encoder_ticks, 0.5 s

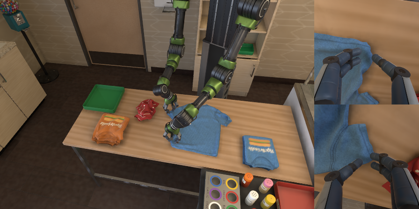R joints -19 8 73 31 -106 53, 423 -48 48, 1 -1 -100, 85 -53 1, 16, tips 0 -17 145, 12 16 147, -12 16 146. L joints -5 22 55 38 -56 108, 618 120 52, 3 3 -100, 49 -87 -1, 22, tips 0 20 145, 12 -19 147, -12 -19 147. Torso joints 787. Base. Camera 1204 587 1190, -49 -48 -73, -65 75 -6
1833,2139,2879,2397,844,2648,16,0,-17,145,12,16,147,-12,16,146,1989,2294,2670,2475,1410,3276,22,0,20,145,12,-19,147,-12,-19,147,787,0,0,2048

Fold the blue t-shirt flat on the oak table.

1825,2152,2820,2374,879,2607,16,0,-16,146,12,16,147,-12,16,146,1993,2351,2529,2512,1447,3213,22,0,20,145,12,-19,147,-12,-19,147,787,0,0,2048
